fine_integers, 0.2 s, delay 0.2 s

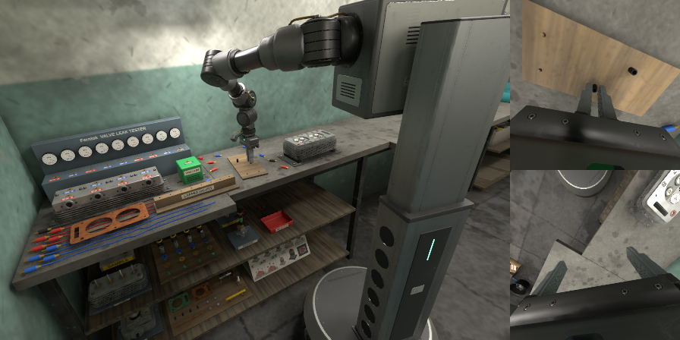R 450 -260 1103, 0 0 -100, 48 88 0, 110. L 500 375 831, 0 0 -100, 97 25 0, 12. Base. Camera -598 596 1341, 87 -19 -45, -24 -97 -6
45010,-26014,110250,-7712,-30421,-19,11000,50022,37517,83091,19190,24838,5,1192,0,0,0

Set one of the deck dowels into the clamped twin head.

45013,-26044,110239,-7712,-30419,-21,11000,50030,37513,83385,19179,24834,5,32,10,1,1
